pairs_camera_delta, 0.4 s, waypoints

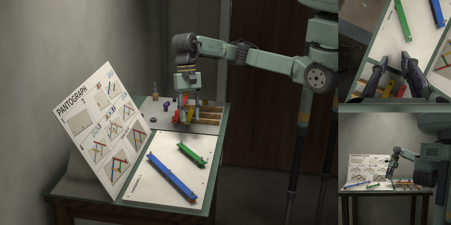R 71 13 1432, 7 99 10, -98 9 -18, 34. Base. Camera 706, 0 -91 -42

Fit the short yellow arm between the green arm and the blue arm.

position x=+10 y=-49 z=+149 rotation rx=-0.3 ry=+21.0 rz=+9.6 | base forward=+0 left=+0 turn_left=+0.0
